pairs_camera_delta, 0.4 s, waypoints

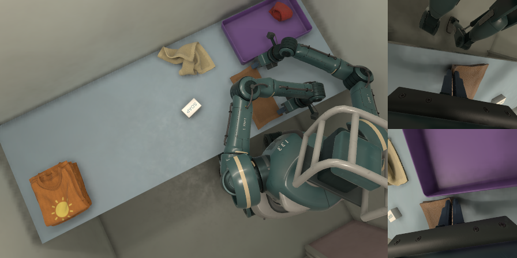R 278 -287 1287, -43 15 89, 82 -35 45, 5. L 387 -80 1258, -36 29 88, -82 36 -45, 5. Base. Camera 2061, 0 -13 -99

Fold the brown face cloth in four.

R: position x=+2 y=-1 z=+3 rotation rx=+0.1 ry=+0.0 rz=+0.0 | L: position x=+2 y=-1 z=+4 rotation rx=+0.0 ry=-0.1 rz=+0.0 | base forward=+0 left=+0 turn_left=+0.0
